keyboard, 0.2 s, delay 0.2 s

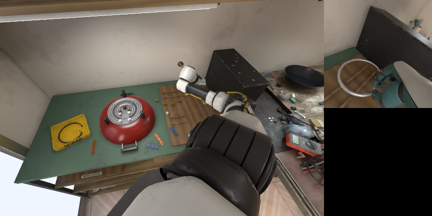R 219 612 672, 0 98 19, 89 -9 45, 5, tips 16 39 123, 23 59 125, 6 59 124, -10 43 56, -22 42 51. Base. Head -51 51. Camera 732, 0 78 63, 100 0 0

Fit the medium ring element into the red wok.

> a39 r2 w1 k1 q1 x5
